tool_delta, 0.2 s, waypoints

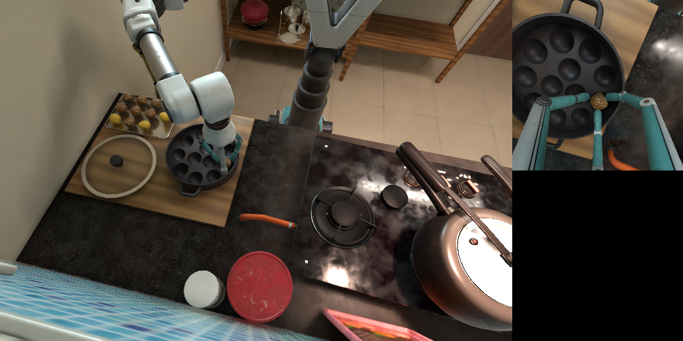R -81 711 393, 0 100 0, 92 0 -39, 34, tips 0 -25 200, 20 13 200, -18 11 199. Base. Camera 759, 2 89 46, 100 -2 0

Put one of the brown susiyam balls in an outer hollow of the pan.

R500500499499500500503t500499500i501501500m497501500 B501500500
